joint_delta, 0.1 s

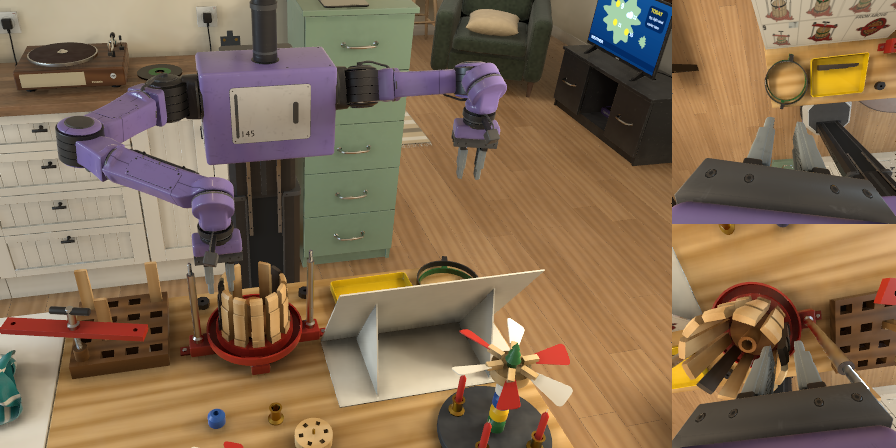R joints 94 43 81 97 -57 -101 -95, 523 -173 180, 0 0 -100, -1 -100 0, 30. L joints 114 84 86 111 -28 -137 -117, 419 409 333, 0 -1 -100, -28 -96 1, 28. Torso joints 797. Base. Camera 1557 -207 1019, -80 22 -56, 24 97 3

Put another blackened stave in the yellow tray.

R496499497499493507497470 L500500500500500500500500
